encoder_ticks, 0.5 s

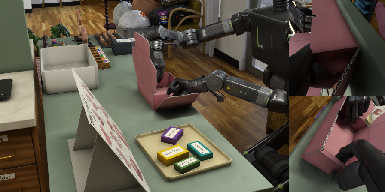R joints 76 28 -54 78 81 -75 -51, 608 -99 41, 24 -5 -97, 6 100 -4, 4, tips 15 38 122, 23 56 123, 6 57 123, -10 42 57, -22 42 51. L joints 55 44 -50 102 60 -35 -59, 620 126 31, 81 -5 -58, -3 99 -11, 0, tips 12 -41 124, 25 -52 126, 4 -53 124, -10 -43 56, -22 -42 51. Torso joints 184. Base. Camera 1069 1411 636, -24 -89 -39, -96 27 -3
2916,2368,1434,2940,2971,1191,1466,4,15,38,122,23,56,123,6,57,123,-10,42,57,-22,42,51,2679,2547,1477,3213,2728,1653,1371,0,12,-41,124,25,-52,126,4,-53,124,-10,-43,56,-22,-42,51,184,0,0,2048

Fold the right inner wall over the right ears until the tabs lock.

2870,2387,1489,2911,3091,1233,1341,0,18,65,109,21,46,119,5,46,117,-11,42,56,-22,42,51,2660,2545,1473,3208,2705,1678,1361,0,20,-78,104,18,-33,117,5,-38,116,-10,-44,56,-21,-42,51,183,0,0,2048
